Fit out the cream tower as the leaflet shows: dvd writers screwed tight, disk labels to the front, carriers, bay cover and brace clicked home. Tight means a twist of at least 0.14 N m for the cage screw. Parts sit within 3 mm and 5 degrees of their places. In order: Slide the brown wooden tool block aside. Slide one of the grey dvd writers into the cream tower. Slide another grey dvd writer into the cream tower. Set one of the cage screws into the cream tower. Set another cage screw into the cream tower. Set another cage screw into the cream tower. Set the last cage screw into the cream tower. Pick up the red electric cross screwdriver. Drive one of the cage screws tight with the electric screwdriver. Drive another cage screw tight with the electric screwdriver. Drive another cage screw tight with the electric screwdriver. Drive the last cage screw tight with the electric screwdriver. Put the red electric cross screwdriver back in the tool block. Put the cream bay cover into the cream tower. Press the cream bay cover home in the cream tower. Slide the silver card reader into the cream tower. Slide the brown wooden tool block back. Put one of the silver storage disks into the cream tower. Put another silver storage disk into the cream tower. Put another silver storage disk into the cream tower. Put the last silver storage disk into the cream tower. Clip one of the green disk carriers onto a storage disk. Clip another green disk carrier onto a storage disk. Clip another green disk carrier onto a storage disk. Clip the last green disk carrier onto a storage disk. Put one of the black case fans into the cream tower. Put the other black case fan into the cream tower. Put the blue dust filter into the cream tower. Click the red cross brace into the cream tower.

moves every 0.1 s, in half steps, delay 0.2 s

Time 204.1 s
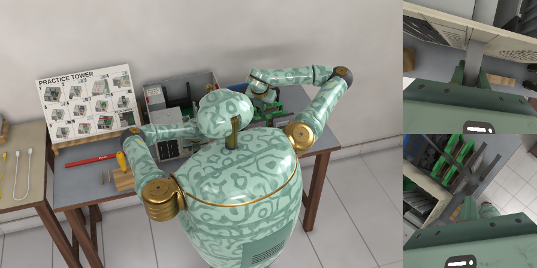C544 R546790579516594530588500453000e610737555 L472838573492591540598499521025e423759511

hold
L501498502
L496498514
L492498528
L494498532
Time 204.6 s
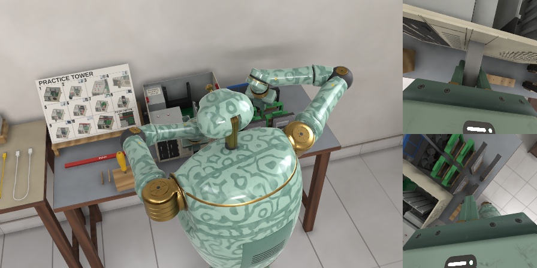C544 R546790579516594530588500453000e610737555 L472838573492591540598499521025e423759511

L495498529500500500517
L495498516
hold
hold
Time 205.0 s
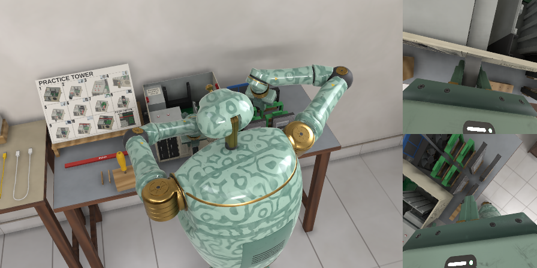C544 R546790579516594530588500453000e610737555 L471839580492591540598499521040e426761512

L501500496
L506500475
L511500450
L515502430
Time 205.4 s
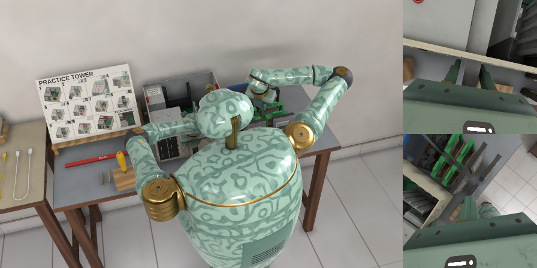C544 R546790579516594530588500453000e610737555 L471839580492591540598499521042e426761512

L518504420502500499500e479484492
L515502430
L513502449
L506502473
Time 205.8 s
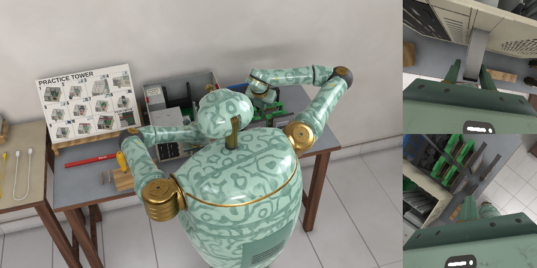C544 R546790579516594530588500453000e610737555 L474839566492591541598499521042e421758510

hold
hold
L502498499500500500460
L502498499500500500460
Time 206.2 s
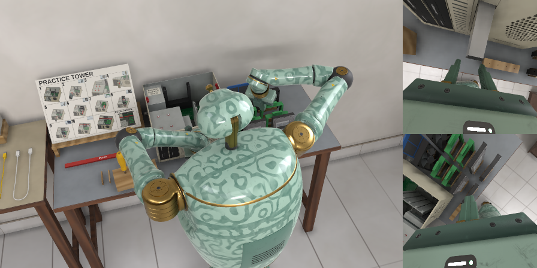C544 R546790579516594530588500453000e610737555 L475839560492591541598499521042e420757510

L500498500500500500460
hold
L499500503
L496500518
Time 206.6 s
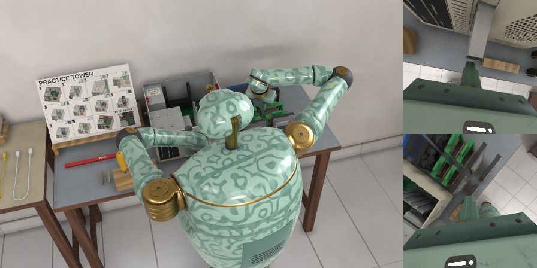C544 R546790579516594530588500453000e610737555 L475839560492591541598499521000e420757510

L492500539
L488498552
L487498555
L489498554
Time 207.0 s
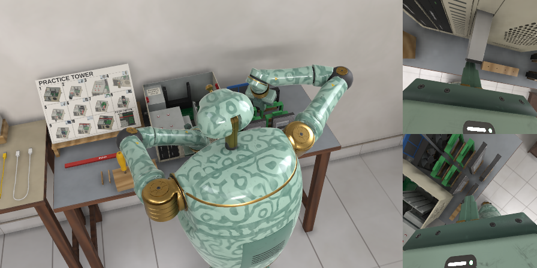C544 R546790579516594530588500453000e610737555 L474839564492591541598499522000e421758510

L488498552
L490498541
L493498530
L494498521
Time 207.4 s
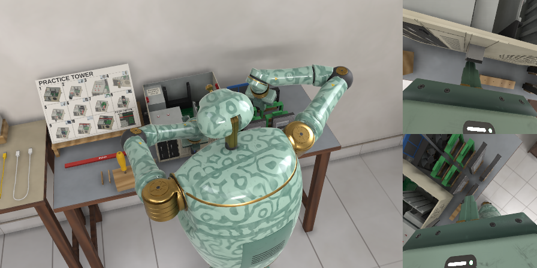C544 R546790579516594530588500453000e610737555 L472839576492591541598499522000e424760511

L496498518
L497500511
hold
hold
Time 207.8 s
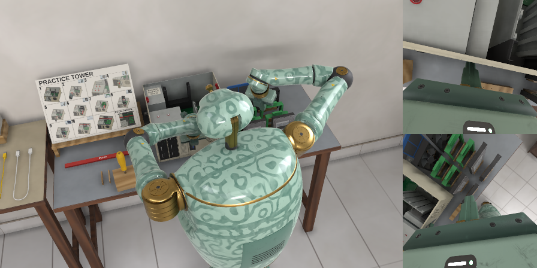C544 R546790579516594530588500453000e610737555 L471839581492591541598499522000e427762512

hold
L501480483501500502540
L506458462503500501540
L510430459502500499540e475440496
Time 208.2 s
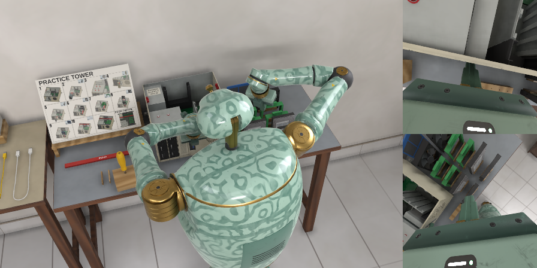C544 R546790579516594530588500453000e610737555 L471840581492591540598499521000e427762512

L507404470500500500540
L502394474498502501540
L497394473500506500500
L480398471500512500500
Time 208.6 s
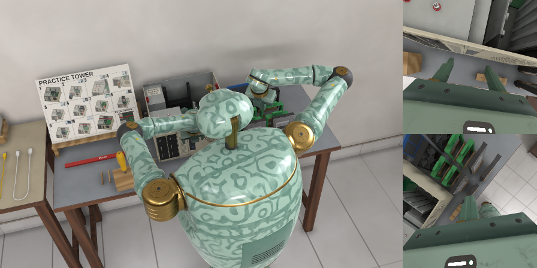C544 R546790579516594530588500453000e610737555 L472825574492591541598499521080e422750511

L464406468501520502500
L448428469503528501500
L434454473502534499500
L427476476502536499500
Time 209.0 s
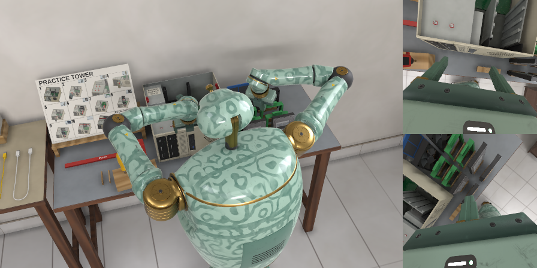C544 R546790579516594530588500453000e610737555 L468804569496590543599499512096e412736505

L425490477502538499500
L427498478503538501500
L428500480503536501500
L427500478502536499500
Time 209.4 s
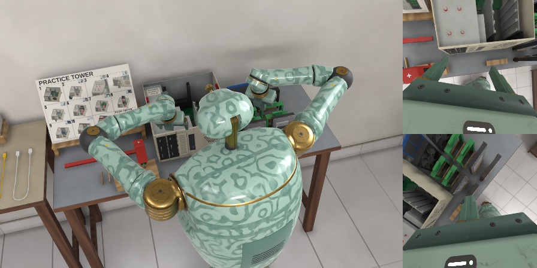C544 R546790579516594530589500453000e610737555 L453797564508589544599499485096e395738490

L427498478502538499500
L427498478504538499500
L427500478504536499500
L429500477502538499500
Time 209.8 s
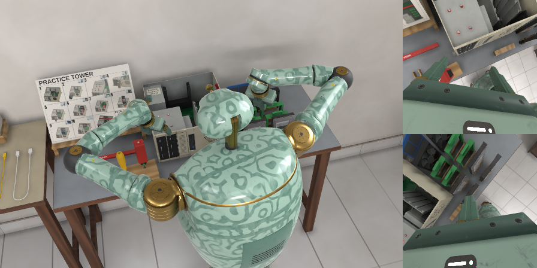C544 R546790579516594530589500453000e610737555 L439797560519588543592499462096e385745476

L429500477502538499500
L430498479501538497500
L427500478501538497500
L427502476502536499500
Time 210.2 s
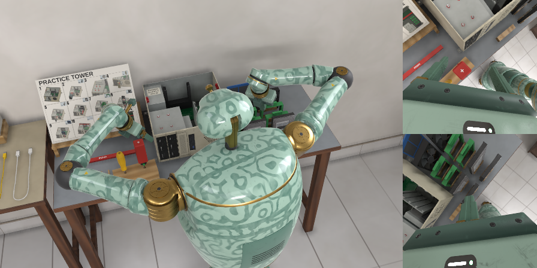C544 R546790579516594530588500453000e610737555 L421797555533587537575499434096e380750465

L427504478502536499500
L427514478501538497500
L429530477501536497500
L439558480502532499500
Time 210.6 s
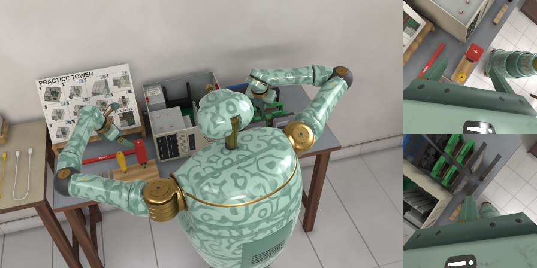C544 R546790579516594530588500453000e610737555 L405797550544586527554499416096e379753463

L451582485502526499500e510530524
L469598489500516500500
L484606495
L493608498501502502500
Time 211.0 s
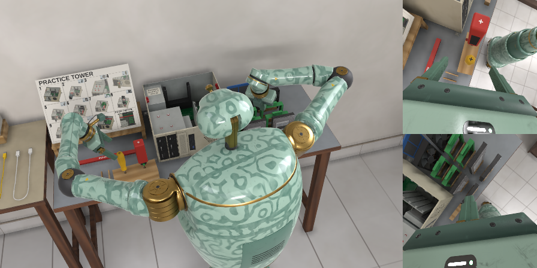C544 R546790579516594530588500453000e610737555 L391809546551584517532499405096e381759466

L497604499
L500586500
L503564501
L502534499
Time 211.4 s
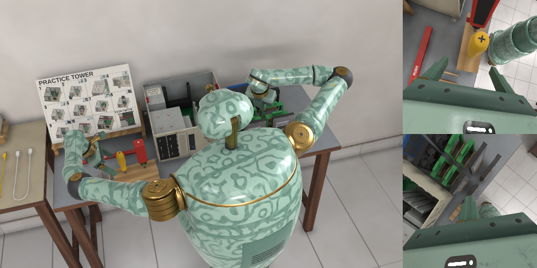C544 R546790579516594530589500453000e610737555 L389832545552584515529499404096e384769470

L500510500
hold
hold
hold
